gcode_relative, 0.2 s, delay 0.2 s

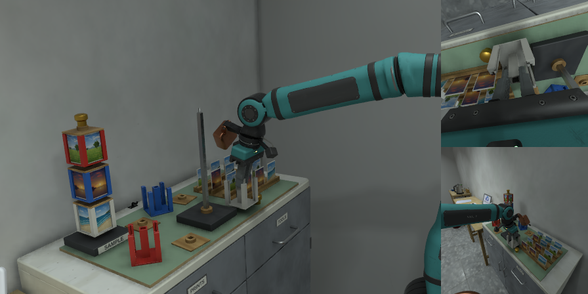R 560 -140 98, 24 -10 -97, 37 93 0, 19. Camera 311 1012 520, 25 -93 -26, -97 -24 -6

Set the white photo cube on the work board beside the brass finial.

G91 G1 X-0.1 Y-0.2 Z0.1 A0.0 B0.0 C0.0 S33.6
